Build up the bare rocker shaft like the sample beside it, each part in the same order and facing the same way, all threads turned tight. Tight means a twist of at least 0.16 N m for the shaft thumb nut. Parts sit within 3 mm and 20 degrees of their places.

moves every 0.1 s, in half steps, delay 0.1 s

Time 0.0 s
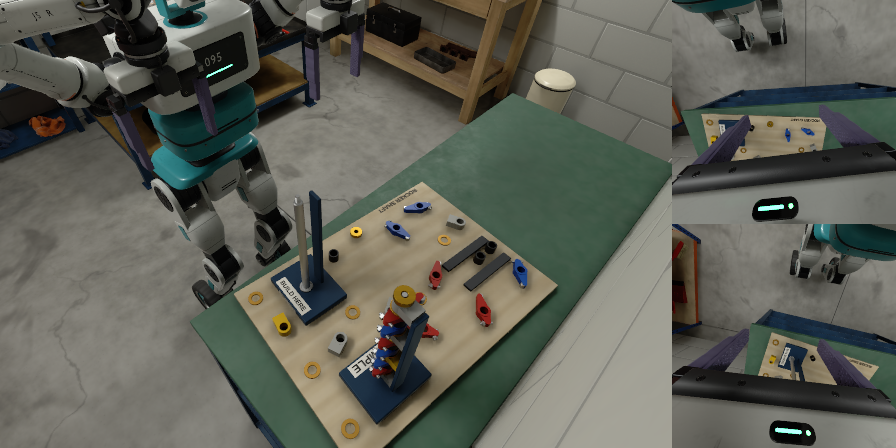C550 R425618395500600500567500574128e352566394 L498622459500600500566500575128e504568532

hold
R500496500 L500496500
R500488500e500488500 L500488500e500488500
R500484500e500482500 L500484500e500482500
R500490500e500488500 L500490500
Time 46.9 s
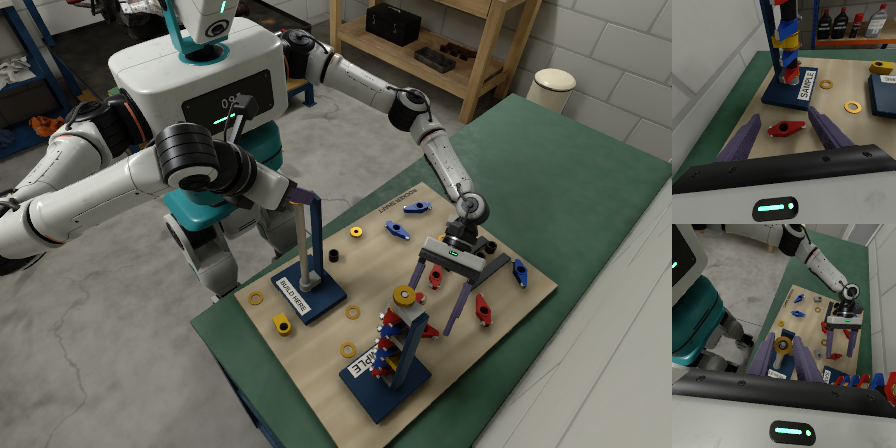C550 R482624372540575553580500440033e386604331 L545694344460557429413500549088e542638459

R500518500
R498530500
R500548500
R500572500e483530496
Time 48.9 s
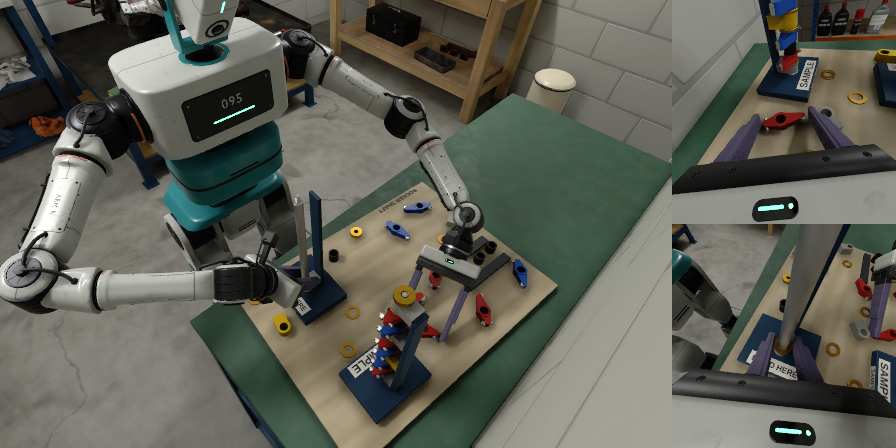C550 R482692372540574553580500440033e380633331 L545702344460557429413500549088e540642458

R498502500500500500513 L500500500500500500460
L500500500500500500460
L500500500500500500460
hold
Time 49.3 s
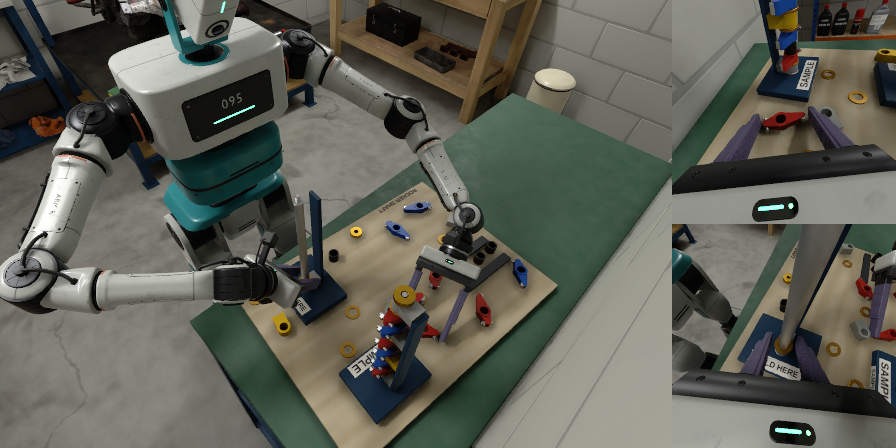C550 R482692372540574553580500440047e380633331 L545702344460557429413500549088e540643458

R502498500 L500500502500500500460
L500500502500500500490
L502498500500500500490
L500498500500500500490
hold
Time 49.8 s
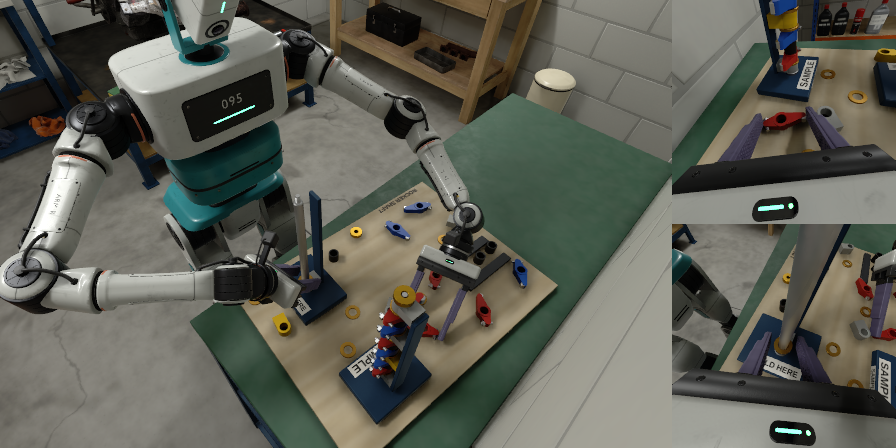C550 R482692372540574553580500440046e380633331 L545702345460557429413500549080e540642458

L500500500
hold
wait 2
R490496489 L500484500
R481488478 L500466500
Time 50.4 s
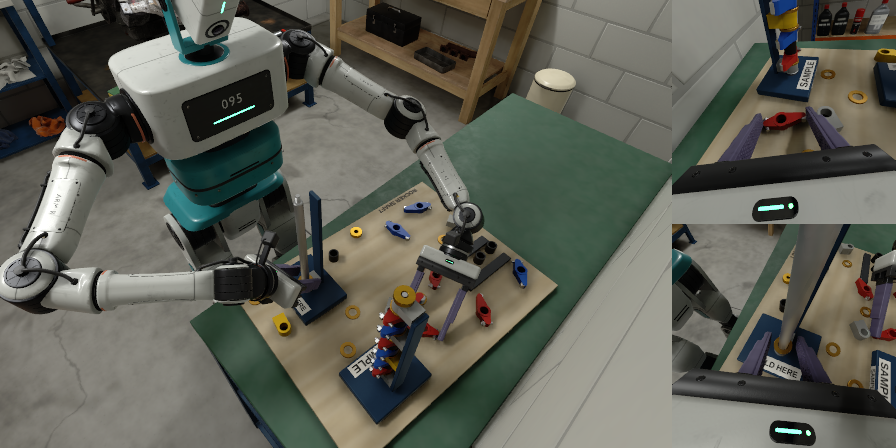C550 R482692372540574553580500440046e380633331 L545702345460557429413500549080e540642458

R469476464500504500500 L497440505
R458468457500510500500 L487420510500504500500
R450458475500528500500 L469404525500508500500
R448452501500546502500 L450396535500510500500e528438555
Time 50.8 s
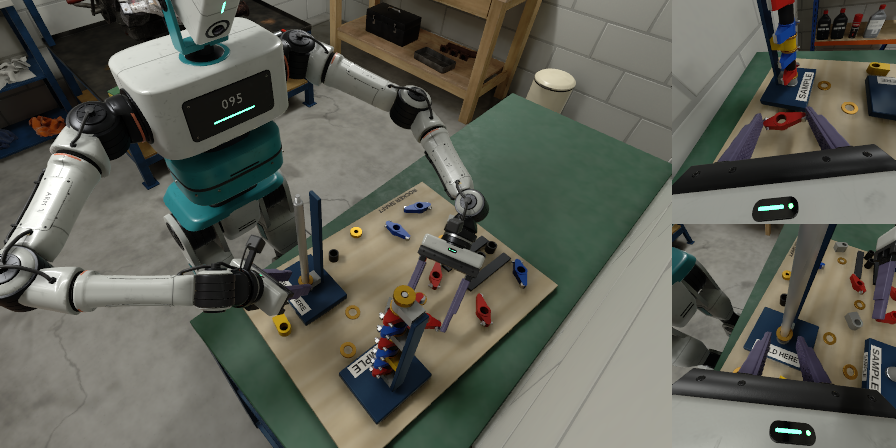C550 R475688365542574552577500437046e372631332 L544690345459557429413500550080e544636462

R452452515500550500500 L443394542500512500500
R460460516502544500500 L442394545500514500500
R473472512502532500500 L441398543500514502500
R485482508502518500500 L441396543500514502500
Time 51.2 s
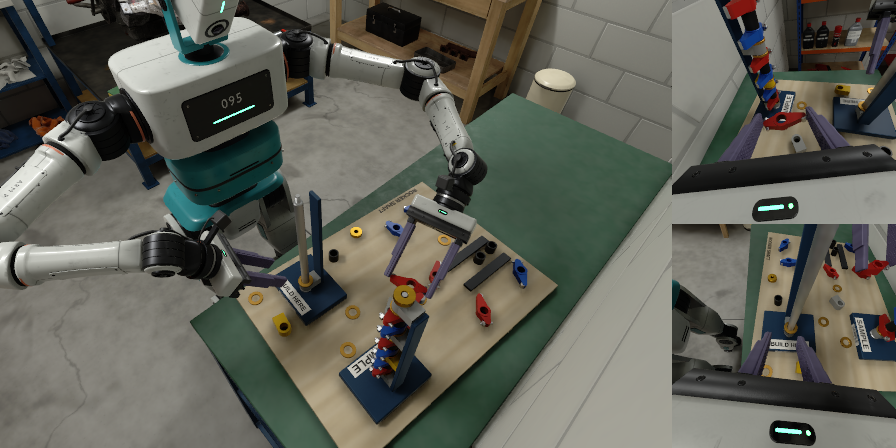C550 R465678367557574534552500414046e352624336 L532667354454558432417501556080e549623473

R493492505502508500500 L440396545500514502500
L440398547500516500500
L438400547500518500500e499454522
Re500492498 L434402548500520500500
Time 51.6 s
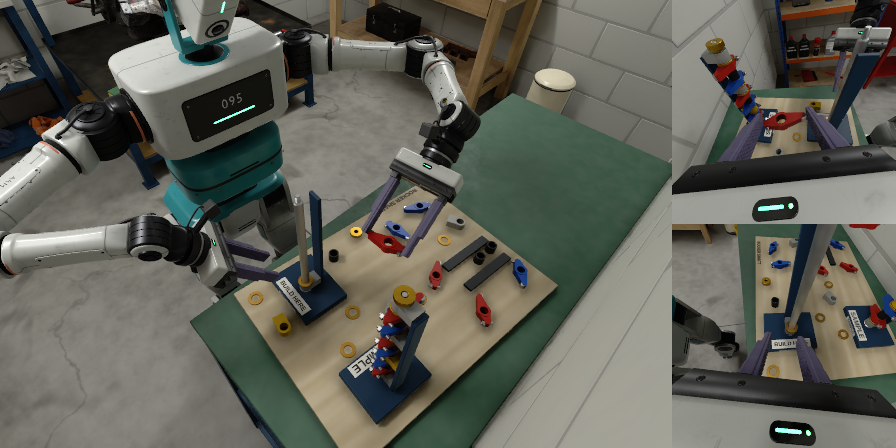C550 R463675368561574529544500410046e348622338 L519645364448558437423500564080e550614481

L428406549500524502500
L422414545500526502500
L416436536500528500500
L419458526500528500500
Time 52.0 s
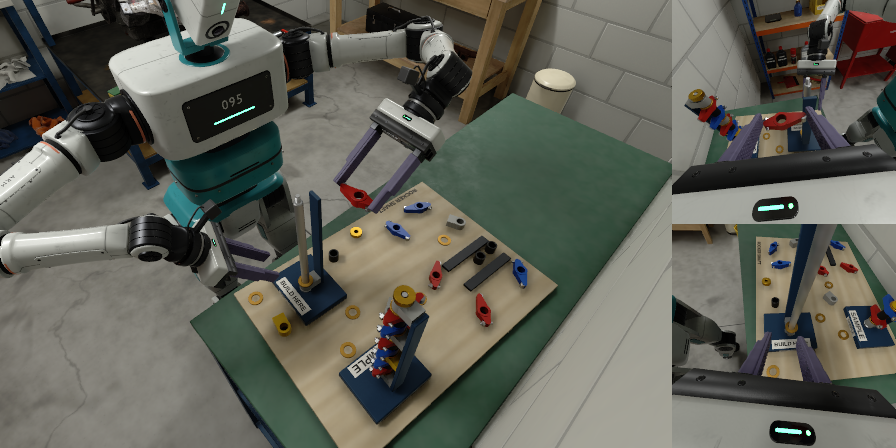C550 R463675368560574530544500410046e348621338 L504625374438558447435500576080e550606482

L437476515498522502500
L461490508498514502500
R500500500 L482498503
L494498501
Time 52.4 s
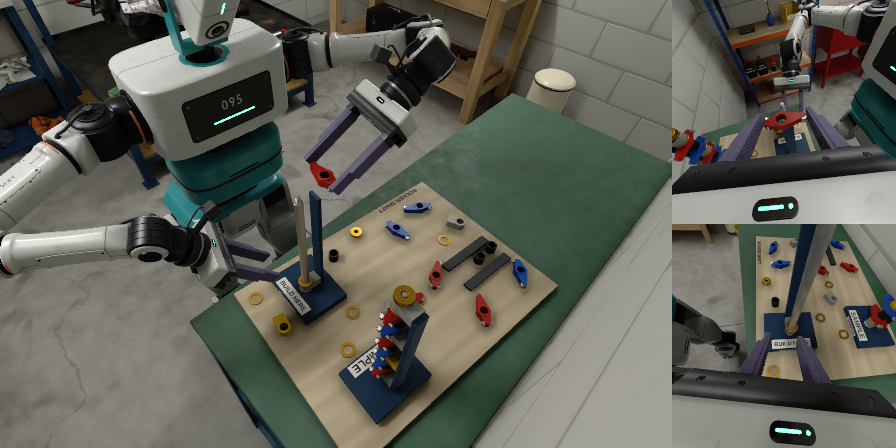C550 R463676368560574530544500410046e348621338 L490619378430557457448500586080e549604477

hold
hold
hold
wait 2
L489502491
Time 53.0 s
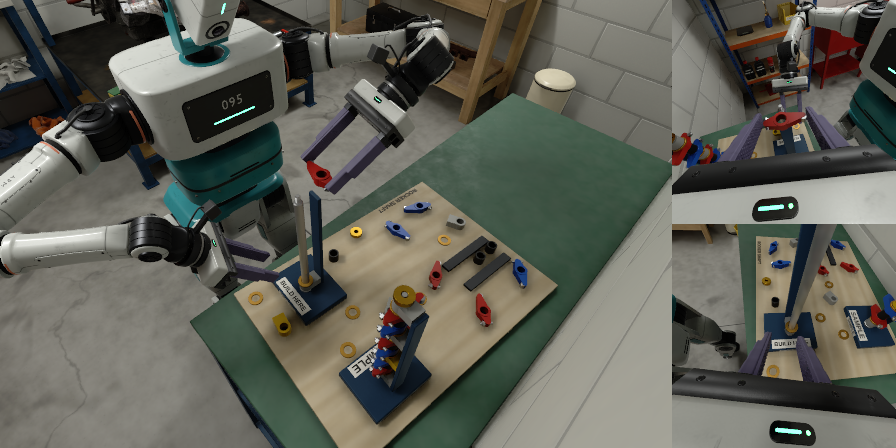C550 R463676368560574530544500410046e348621338 L489619378430557458449500586080e549604477

L477502483502500500500
L464502475
L460502473500498500500e492482473
L462502477e493484479
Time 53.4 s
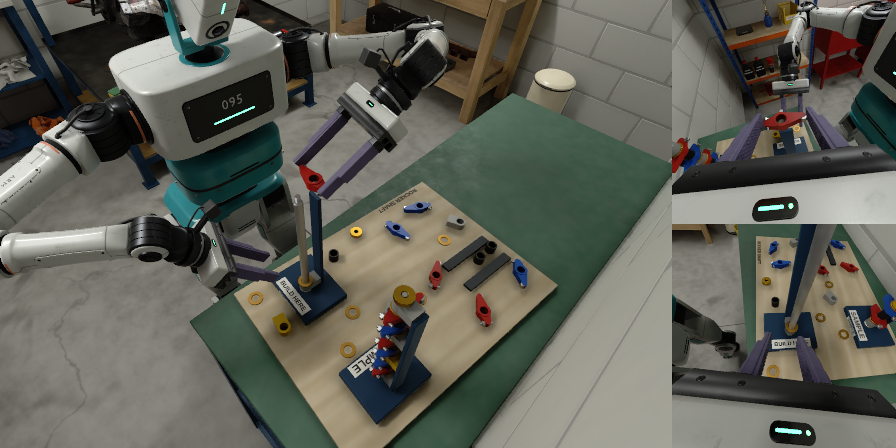C550 R463676368560574530544500410046e348621338 L485619375430558458449499586080e548603473

L473502484e496494482
L484514490
L495522497
L500524502
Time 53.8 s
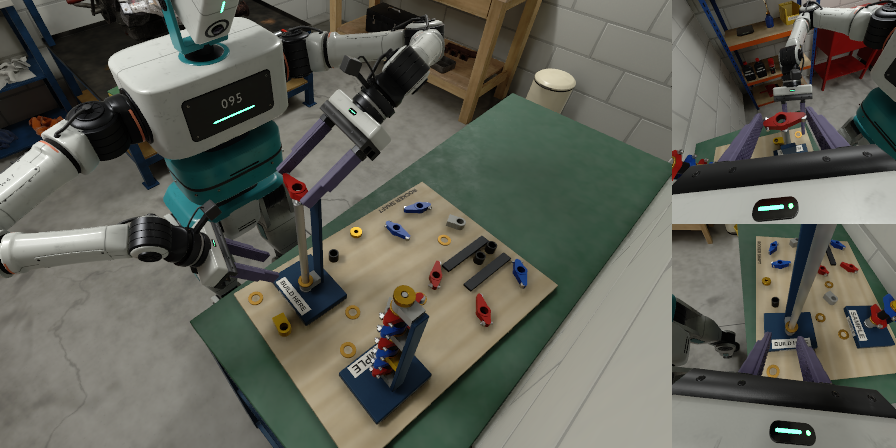C550 R463676368560574530544500410046e348621338 L479620371430558457448500585080e547601469

L502520502
L500518500
L500518500
L500530500
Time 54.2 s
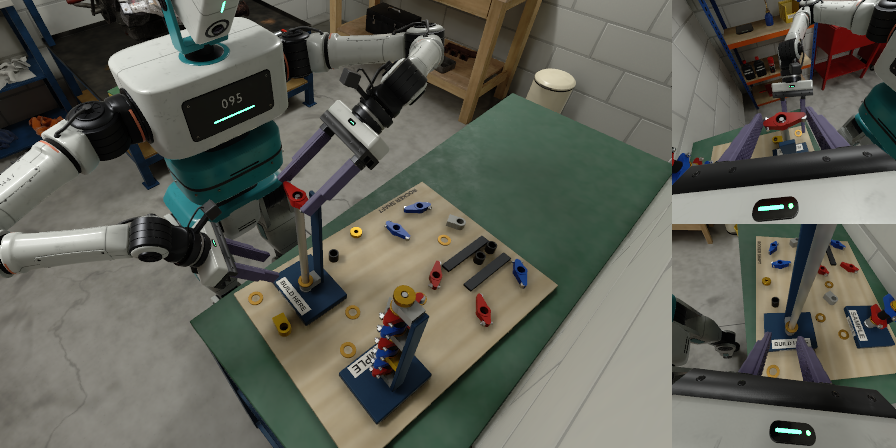C550 R463676368560574530544500410046e348621338 L479625371430557457448500585080e548603469

L500546500
L500568500
L500588500
L502598500
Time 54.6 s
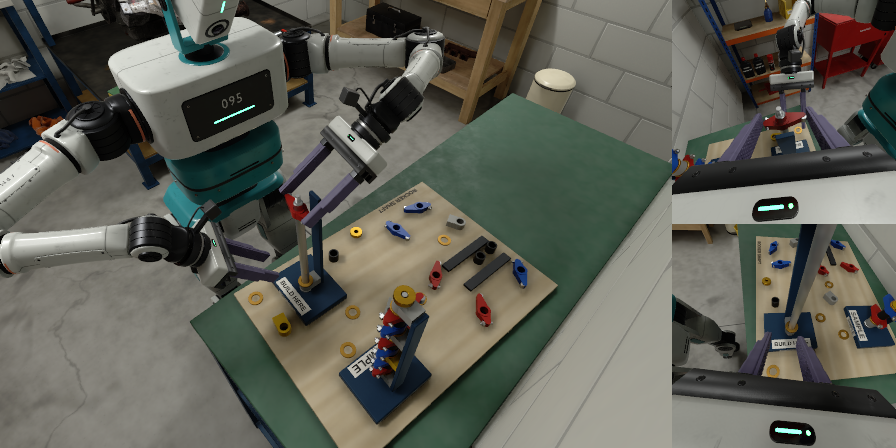C550 R463676368560574530544500410046e348621338 L479635371430557457448500585080e548608470

L502598500e503540504
L500598500e500540502
L500598500e500540502
L500598500
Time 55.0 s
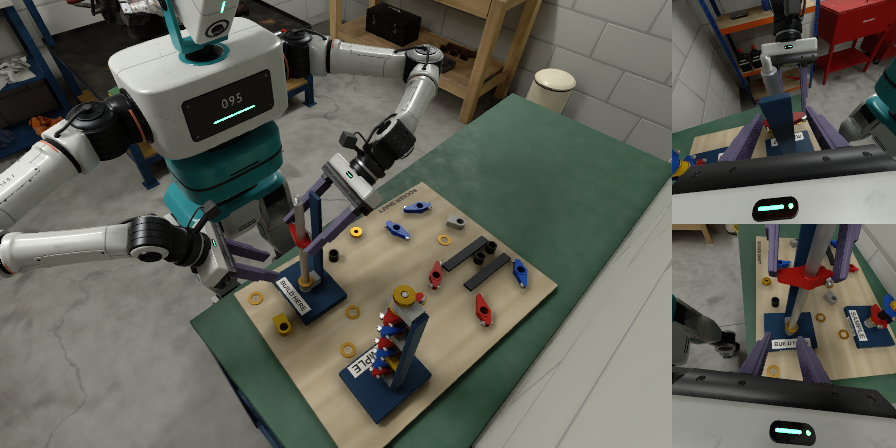C550 R463676368560574530544500410046e348621338 L479657371430557457448500585080e549618471

L502596500
L502596500
L500592500
L500572500
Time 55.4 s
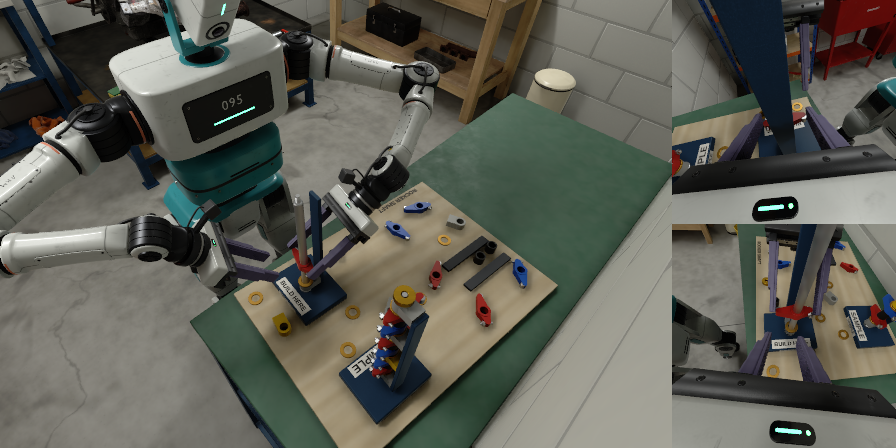C550 R463675368560574530544500410046e348622338 L479678371430557458448500585080e548629470

L500546500
L500522500
L500510500500500500512
hold
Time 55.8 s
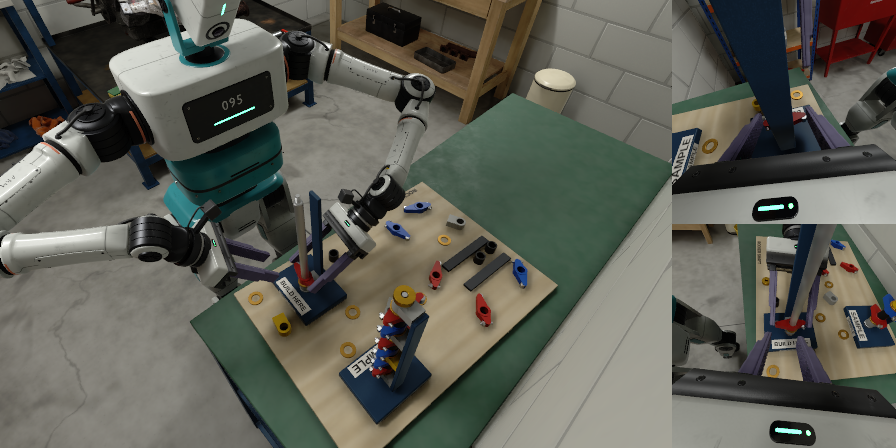C550 R463676368560574530544500410046e348622338 L479690371430557458448500585080e547635470

hold
hold
hold
hold
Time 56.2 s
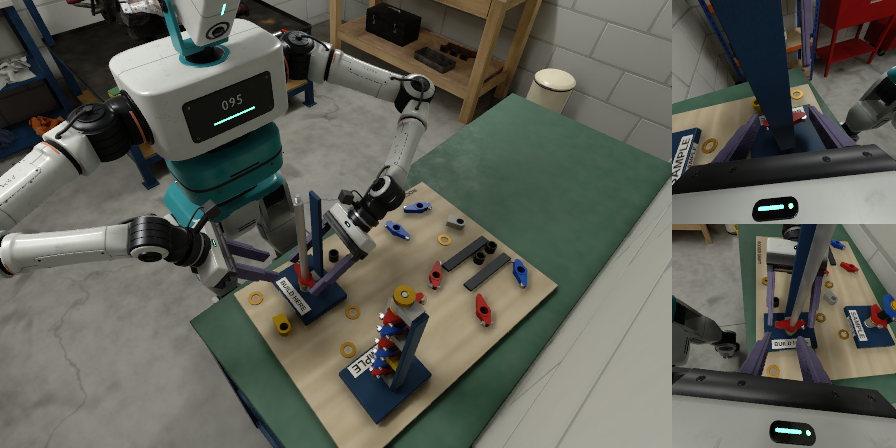C550 R463676368560574530544500410046e348622338 L479690371430557457448500585092e547635470

hold
hold
R503504510498502502495 L513496506
R509508523497504505500 L526492514
R521514548497506506500 L542486526
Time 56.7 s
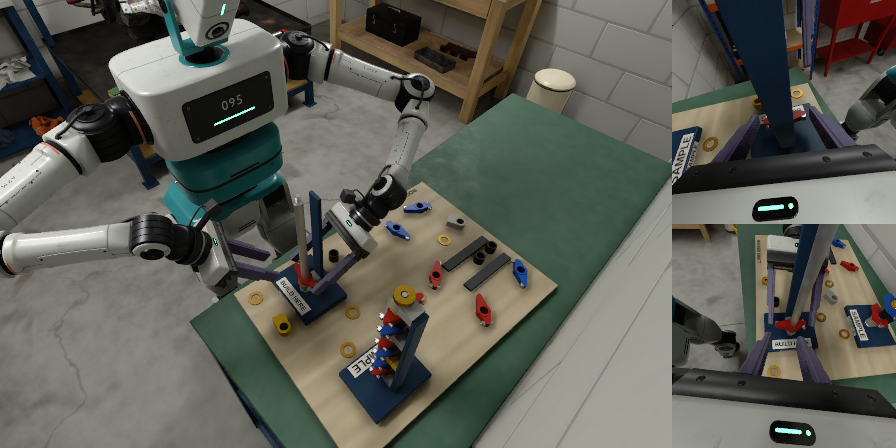C550 R463676369560575529543500410046e349622337 L481690372430558457448500585092e547635471

R530522567495508509500 L555480535500498500500
R536528582495510511500 L567474531502490498500e510476555
R539528589495514511500e626526476 L574470524503480495504e510464559
R542526585497522508500e639536486 L579462513505464493500e507454564
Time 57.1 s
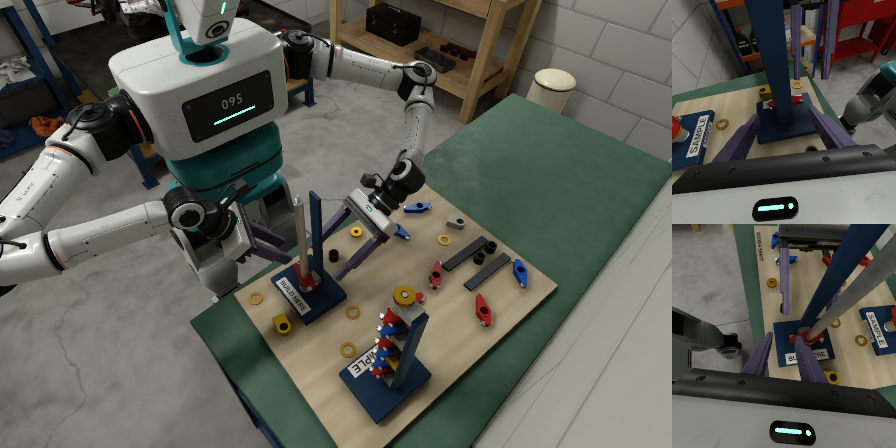C550 R470681384556580522537500407041e364623332 L493685378433559454443500582092e549632481

R546520570499532506500 L583456504507450493500e506448568
R544510542498542502500 L587452500507444493500e502440556
R543506516500550498500 L589456500509444493500e501442548
R542510500501554494500 L589460498509442495500
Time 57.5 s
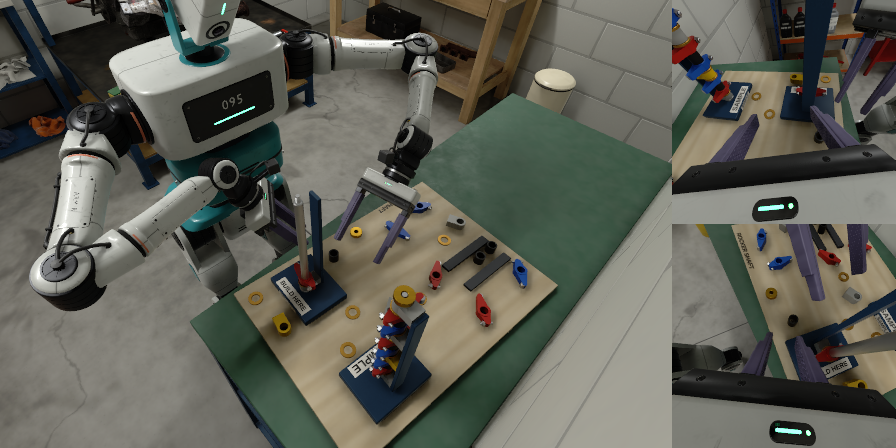C550 R480685397556582506512499401041e394631332 L512676380457564437417500556096e550621494

R546518496501554492500 L592466497508442497500
R547528491499554490500 L597476498506442499500
R547530489497554490500 L601480498506440499500
R543528490497550490500e578520552 L600486496504440499500
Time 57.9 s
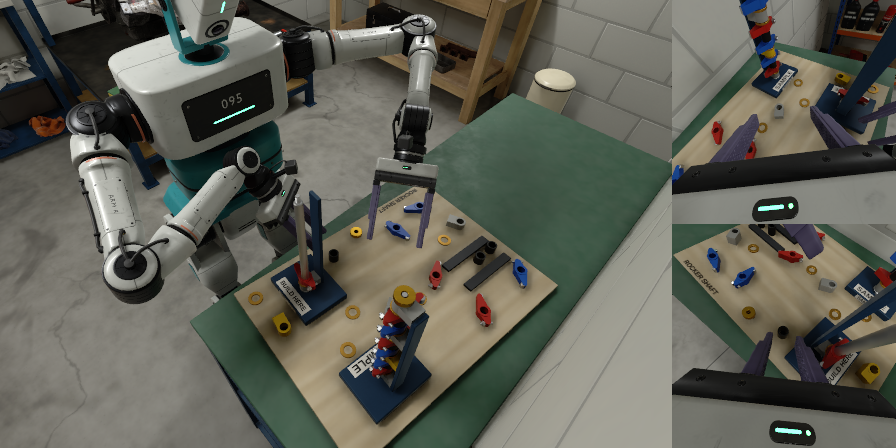C550 R490690396559579482472499404041e413640340 L532669379489569428401500516096e549612501

R537526491497542490500e575488546 L602492496502440500500
R527518492497530492500e555484535 L605500497502440502500
R516512496497520496500e533492522 L605504497500440500500
L607510499500440500500
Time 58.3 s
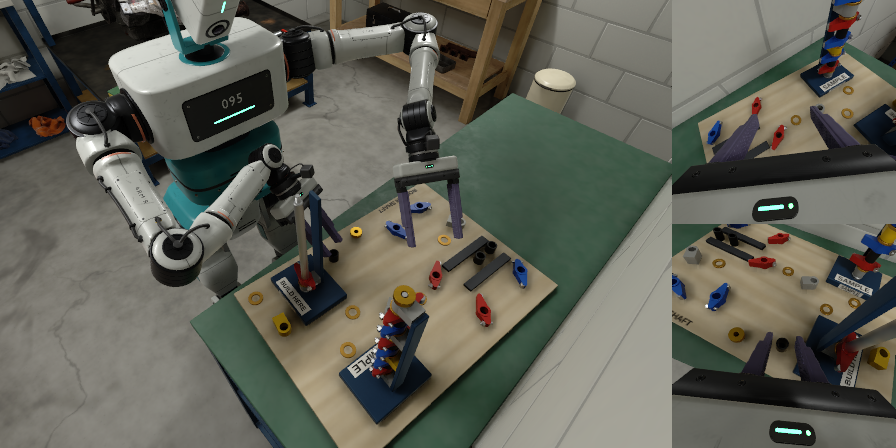C550 R497694394556575464446499416041e428642350 L555668379520570432404500471096e549610499

R502502500500502500500 L607516501502440500500
L607526503502440502500
R500500500 L606538505502440502500e503510435
L606550507502442502500e500514429
